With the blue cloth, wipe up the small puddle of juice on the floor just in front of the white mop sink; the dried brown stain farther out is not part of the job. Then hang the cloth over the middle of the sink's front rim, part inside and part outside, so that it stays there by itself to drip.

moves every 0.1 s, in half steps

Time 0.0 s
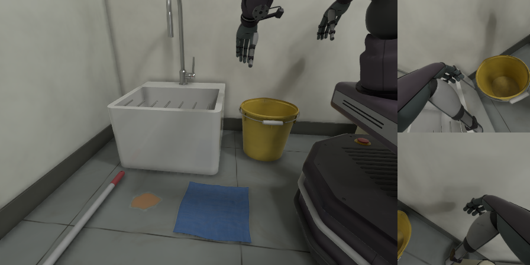C526 R641507516500600500512500599114t515476637i521609641m504609641r487610636l472611618e648425403 L544528471500600500488500401114t515524637i521391641m504391640r487390636l472389618e552414375

R502498499 L501498497t500499500i500501500m500501500r500501500l500501500
L495500489497498497500t500489502i500512500m500512500r500512500l501510503
L483504474489496493500t500488502l501511502
L468512451479494488500t500484501i500511500m500512500r500512500l500515501
L453518429471492482500t500486500i500512500m500512500r500512500l500512500
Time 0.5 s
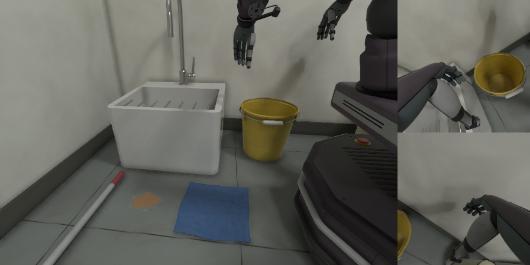C526 R641507516500600500512500599114t515476637i521609641m504609641r487610636l472611618e648425403 L541529466505600493490493401089t515508640i521404641m504404641r488404636l473405621e556412378

R499498498 L441524412466490479500t500488500i500512500m500512500r500512500l500512500
L434526401464488478500t500488500i500512500m500512500r500512500l500512500
L434528395469488482500t500489500i500512500m500512500r500512500l500512500
L434530389481484491500t500490500i500512500m500512500r500512500l500512500
L435528384494482500500t500493500i500512500m500512500r500512500l500510500
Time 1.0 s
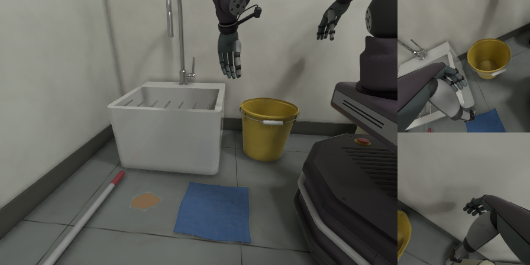C526 R641507516500600500512500599114t515476637i521609641m504609641r487610636l472611618e648426403 L528535444518595474497474403051t515490639i521425641m504425641r488424636l473424621e567410397

L436528382502480508500t500495500i500505500m500505500r500505500l500505500
L437534384505480511500t500496500i500505500m500505500r500505500l500503500
L442544386506480513500t500502500i500501500m500501500r500503500
L449558397507480515500t500495499i500508498m500505499r500503500
L459576410509478514500t500498500i500502500m500502500
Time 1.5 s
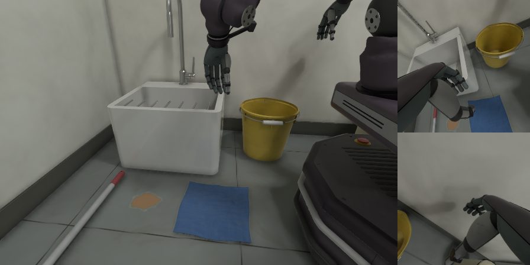C526 R641507516500600500512500599114t515476637i521609641m504609641r487610636l472611618e648425403 L515544422515597481514479403037t515485639i521434640m504432640r488431636l473429621e562411392

R502498499 L473592427509476514500t501489499i500506499m500503499
L484610442510470513500t500499501i500498501m500500501e446580630
L496620455511468515500e437604635
L505628469511468515500e433628636
L513632481509468516500e436646623
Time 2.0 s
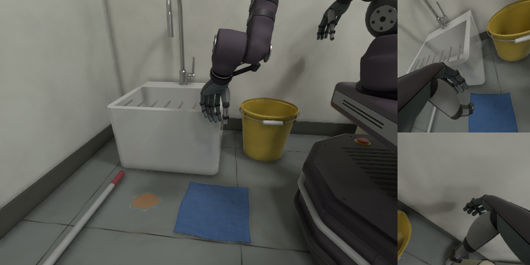C526 R641507516500600500512500599114t515476637i521609641m504609641r487610636l472611618e648425403 L513568412509599491535489407035t515483640i521433641m504433641r488432636l473429621e551428417

L520634490511468515500e440660609
L525634492510468513500e447666592
L530632495510468513500e456670574
L535630498508472512500e465666557
L540628500505476509500e478658544
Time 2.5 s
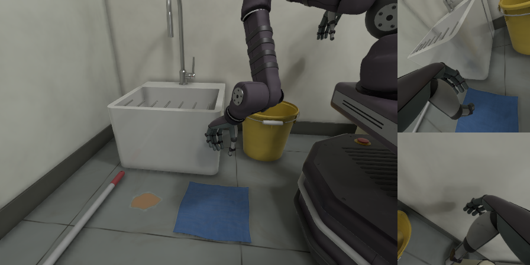C526 R641507516500600500512500599114t515476637i521609641m504609641r487610636l472611618e648425403 L518597411501600499555499417035t515483640i521433641m504433641r488432636l473429621e540461436

L546626500504480505500e488650535
L551626503501482502500
L554622504500484500500
L552620505500486500500
L543614503500488500500
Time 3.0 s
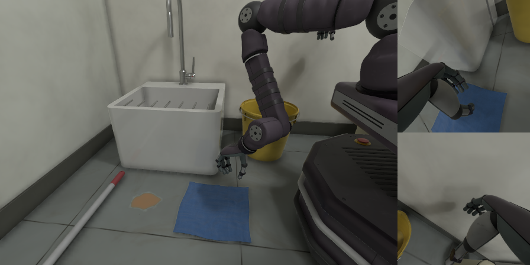C526 R641507516500600500512500599114t515476637i521609641m504609641r487610636l472611618e648425403 L528623412500600500565500424035t515483640i521433641m504433641r488432636l473429621e539491441

L532604503
L521588502
L513568500
L506548500
L500526500
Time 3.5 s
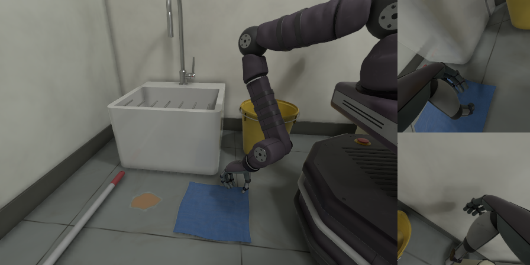C526 R641507516500600500512500599114t515476637i521609641m504609641r487610636l472611618e648425403 L532639412500600500567500426035t515483640i521433641m504433641r488432636l473429621e540508440

hold
hold
hold
hold
hold
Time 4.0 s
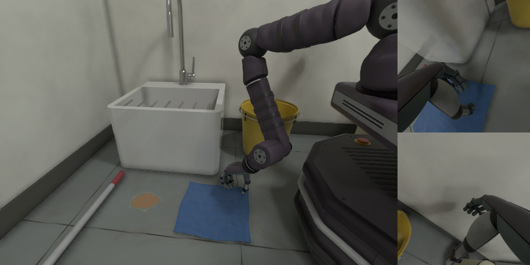C526 R641507516500600500512500599114t515476637i521609641m504609641r487610636l472611618e648425403 L532640412500600500567500426035t515483640i521433641m504433641r488432636l473429621e540509439

hold
L500496500
hold
L500496500
hold
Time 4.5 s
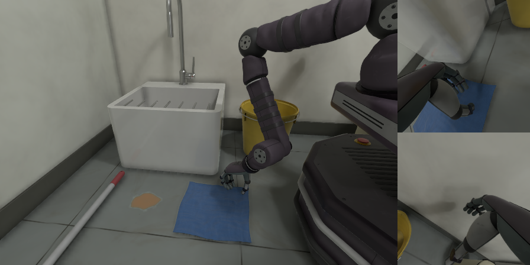C526 R641507516500600500512500599114t515476637i521609641m504609641r487610636l472611618e648425403 L532640412500600500567500426035t515483640i521433641m504433641r488432636l473429621e540509439

hold
L500500500
L500504500
L500510500
L500512500
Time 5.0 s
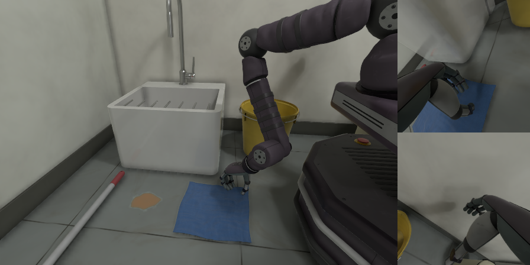C526 R641507516500600500512500599114t515476637i521609641m504609641r487610636l472611618e648425403 L532641412500600500567500426035t515483640i521433641m504433641r488432636l473429621e540509439

L500514500
L502512499
L502512499
L500512500
L500514500
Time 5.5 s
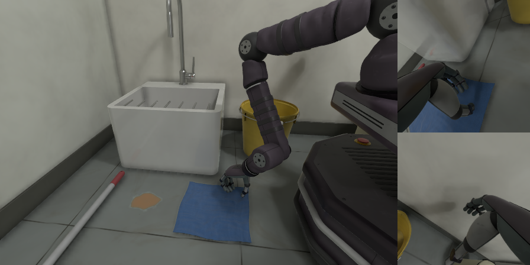C526 R641507516500600500512500599114t515476637i521609641m504609641r487610636l472611618e648425403 L532644412500600500567500426035t515483640i521433641m504433641r488432636l473429621e540512438

L500514500
L502514499
L500512500
L500512500
L500512500
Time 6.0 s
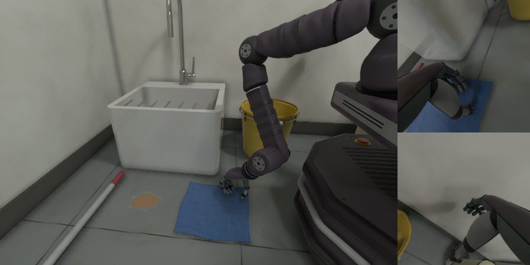C526 R641507516500600500512500599114t515476637i521609641m504609641r487610636l472611618e648425403 L532647412500600500567500426035t515483640i521433641m504433641r488432636l473429621e540515438

L500514500
L500514500
L500498500m500499500
hold
hold
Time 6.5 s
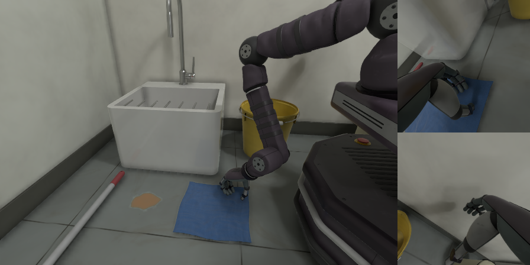C526 R641508516500600500512500599114t515476637i521609641m504609641r487610636l472611618e648426403 L532648412500600500567500426036t515483640i521433640m504433641r488432636l473429621e540515438

Lt499501499
Li500499500
hold
Lt500495500i500505500m500505500r500505500l500505500
L500500500t500496500i500505500
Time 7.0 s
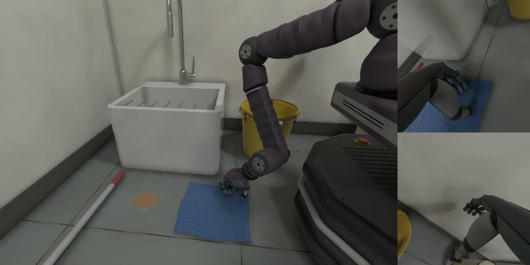C526 R641507516500600500512500599114t515476637i521609641m504609641r487610636l472611618e648425403 L532648413500600500567500426032t515482639i521435641m504435641r488434636l473432621e540515437

L500502500t500496501i500505500m500505500r500505500l500505500
Lt500496500i500505500m500505500r500505500l500505500
L502504499m500505500r500505500l500505500
L500504500t500496500i500505500m500505500r500505500l500505500
Lt500496500i500505500m500505500r500505500l500505500
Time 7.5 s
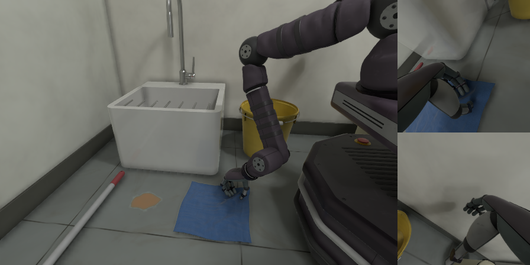C526 R641507516500600500512500599114t515476637i521609641m504609641r487610636l472611618e648425403 L532648412500600500567500426021t515478640i521442640m504442641r488442636l473439621e540515437

L500502500t500496500m500505500r500505500l500505500
Lt500495500i500505500m500505500r500505500l500505500
Lt500495500i500505500m500505500r500505500l500505500
Lt500494500m500505500r500505500l500505500
Lt500494500i500505500m500505500r500505500l500505500
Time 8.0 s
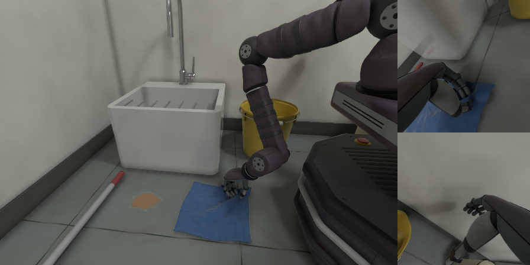C526 R641507516500600500512500599114t515476637i521609641m504609641r487610636l472611618e648425403 L532648412500600499567499426010t515475640i521450640m504450641r488450636l473448621e540515437

Lt500494500i500505500m500505500r500505500l500505500
Lt500499500i500505500m500506500r500505500l500505500
Li500505500m500506500r500505500l500505500
Lt500496499m500502499
L500502500t502478494i499508496m500504497
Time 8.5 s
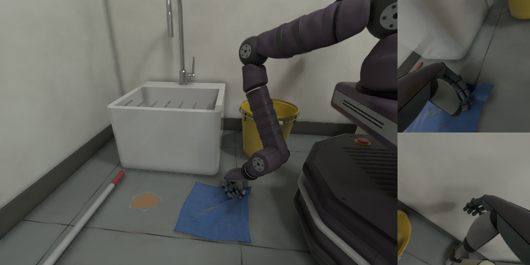C526 R641507516500600500512500599114t515476637i521609641m504609641r487610636l472611618e648425403 L532648412500600499567499426000t515472640i521457640m504457640r487457636l473455621e540515437

Lt504464486i497514491m500507494
Lt505458481i497519488m501510494
hold
hold
Lt505461481i499522488m500511494
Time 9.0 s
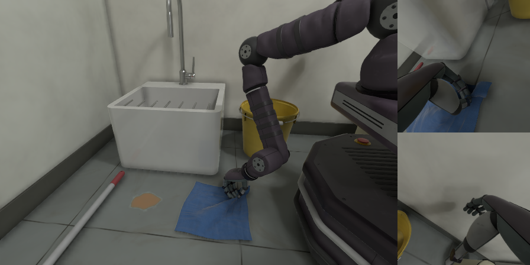C526 R641507516500600500512500599114t515476637i521609641m504609641r487610636l472611618e648425403 L531648412500600500567500426000t515467639i520455640m506457640r487457636l473455621e540515437

Lt505460481i498523488
hold
hold
Lt504460480m497512493
hold
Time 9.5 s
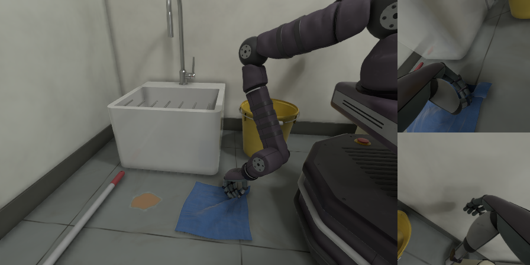C526 R641507516500600500512500599114t515476637i521609641m504609641r487610636l472611618e648425403 L531648412500600500567500426000t516467639i520455641m503459639r487457636l473455621e540515437

Li497524487m499512493
Lt504459480i496525487m503509496
hold
Lm498510495
hold
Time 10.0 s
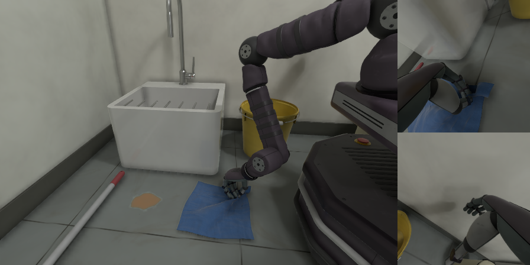C526 R641507516500600500512500599114t515476637i521609641m504609641r487610636l472611618e648425403 L531648412500600500567500426000t518467639i522456641m508460640r487457636l473455621e540515437

Lt502458479
L500496500
L494474495501496502500
L484448488502492506500
L461420475502488508500
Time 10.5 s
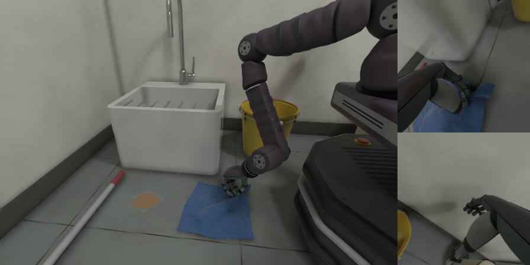C526 R641507516500600500512500599114t515476637i521609641m504609641r487610636l472611618e648426403 L530643411498600500569501427000t518466639i523455642m507460640r487457636l473455621e539513438

L439414460503484510500
L414432445505480511500
L405466437506478513500
L411510442505480511500
L427542454503482510500
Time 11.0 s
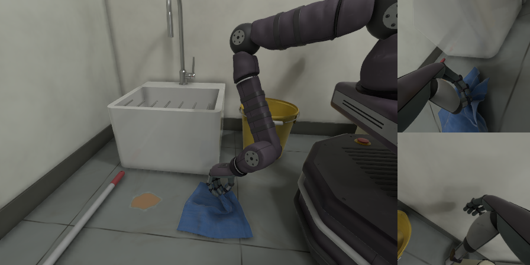C526 R641507516500600500512500599114t515476637i521609641m504609641r487610636l472611618e648425403 L512634401491600503578509438000t518466639i523455642m507460640r487457636l473455621e531506431

L455562470502488506500
L476564482
L492556494
L492542500501498504500
L476524510501498504500
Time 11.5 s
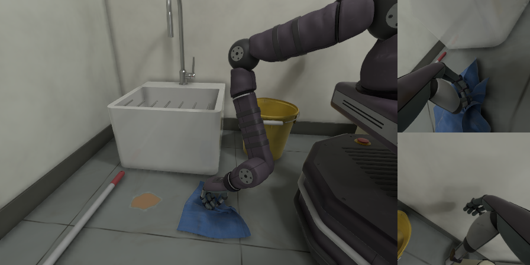C526 R641507516500600500512500599114t515476637i521609641m504609641r487610636l472611618e648425403 L507646398488599503580511441000t518465639i523455642m508460640r487457636l473455621e530516425

L452510515501496504500
L422500526501494504500
L401500533501492504500
L390500538502492506500
L387500540502492506500
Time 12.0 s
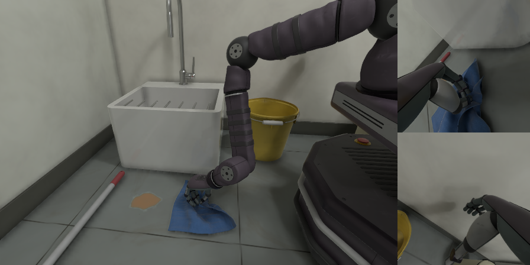C526 R641507516500600500512500599114t515476637i521609641m504609641r487610636l472611618e648425403 L490647404486599504582514445000t519465639i523454642m508460640r487457636l473455621e528515423

L385500540502492506500
L385500540502492506500
L385500540502492506500
L389500539502492506500
L396500537502492506500
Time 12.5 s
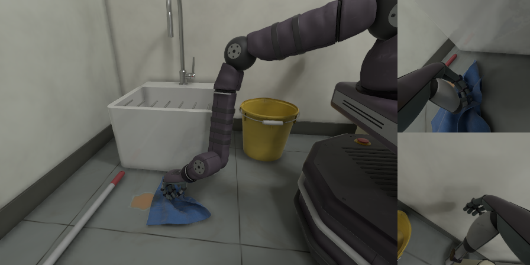C526 R641507516500600500512500599114t515476637i521609641m504609641r487610636l472611618e648425403 L466647412482598504585517450000t519465639i523454642m508460640r487457636l473455621e526514420

L409500530501492504500i494526485
L426498525501494504500
L445498519501496504500
L468500512
hold
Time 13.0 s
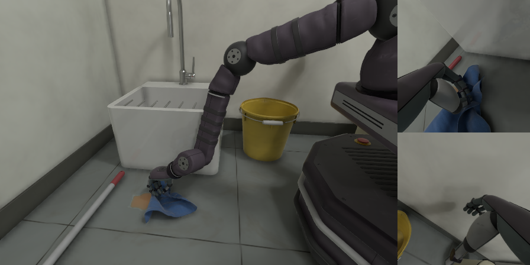C526 R641507516500600500512500599114t515476637i521609641m504609641r487610636l472611618e648425403 L453647416480598504586519453000t518465639i522454642m508460640r487457636l473455621e526518417

hold
hold
hold
hold
L496500501
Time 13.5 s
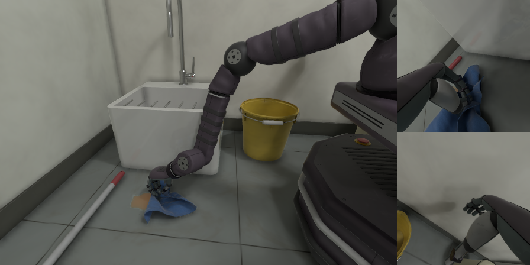C526 R641507516500600500512500599114t515476637i521609641m504609641r487610636l472611618e648425403 L453647416480598504586520453000t518465639i522454642m508460640r487457636l473455621e526518417

L478500505
L458502505
L434502491
L424502471
L427502439
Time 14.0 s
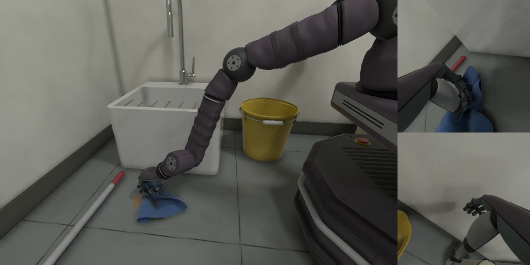C526 R641507516500600500512500599114t515476637i521609641m504609641r487610636l472611618e648425403 L442647415480598504586520453000t519465639i522454642m508460640r487457636l473455621e524521412

L445502417
L471502400
L500504399
L533504410
L559504433
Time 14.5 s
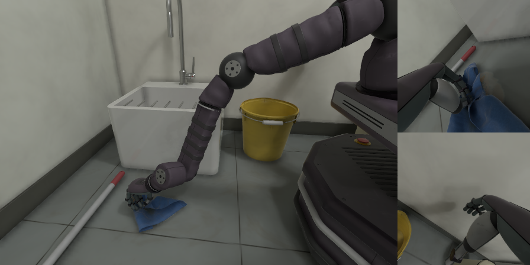C526 R641507516500600500512500599114t515476637i521609641m504609641r487610636l472611618e648425403 L439647397480598504586520453000t519465639i522454642m508460640r487457636l473455621e521524400

L578506467
L582506502
L575506539
L559506569
L532506595499500498500
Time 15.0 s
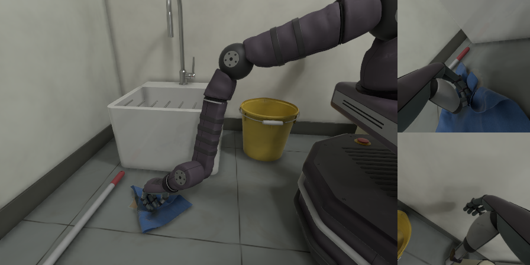C526 R641507516500600500512500599114t515476637i521609641m504609641r487610636l472611618e648425403 L452647399479598504586520453000t518465639i522454642m507460640r487457636l473455621e521518407

L501506604
L468506598
L440504582
L419502550
L409502518
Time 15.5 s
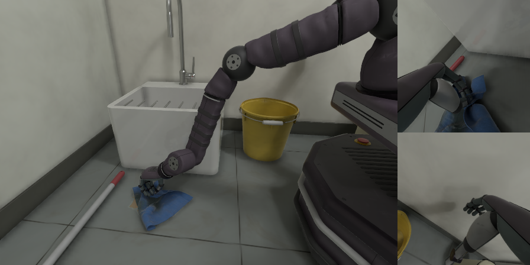C526 R641507516500600500512500599114t515476637i521609641m504609641r487610636l472611618e648425403 L443647417480598504586519453000t518465639i522454642m507460640r487457636l473455621e524520412

L413502477
L428500443
L452502412
L477502400
L513502400
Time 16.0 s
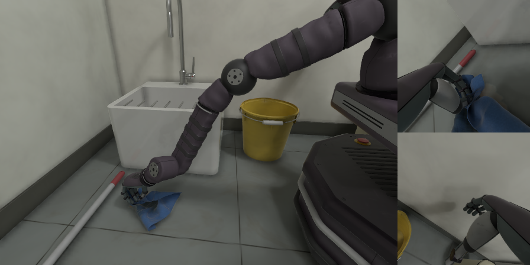C526 R641507516500600500512500599114t515476637i521609641m504609641r487610636l472611618e648425403 L431647405480598504586520453000t519465639i522454642m508460640r487457636l473455621e522528399

L544504411
L572506434
L588506466
L594506506
L588506540
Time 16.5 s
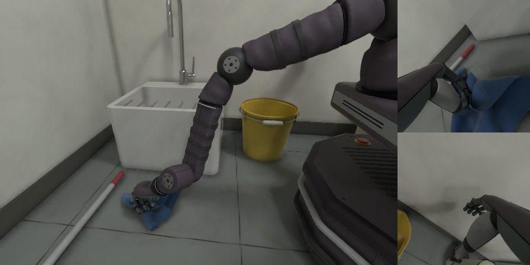C526 R641507516500600500512500599114t515476637i521609641m504609641r487610636l472611618e648425403 L445647396479598504586520454000t518465639i522454642m508460640r487457636l473455621e519520399

L566504572
L541506592
L508506600
L478506597
L447506577
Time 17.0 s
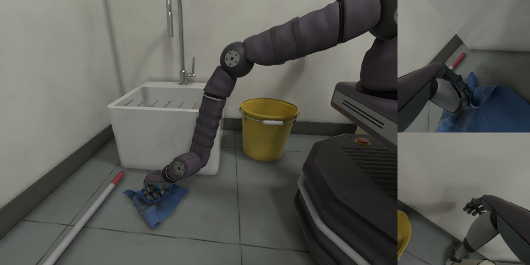C526 R641507516500600500512500599114t515476637i521609641m504609641r487610636l472611618e648425403 L449647413480598504586520454000t518465639i522454642m507460640r487457636l473455621e522518410

L428504550
L416504512
L416502474
L432502437
L456502411
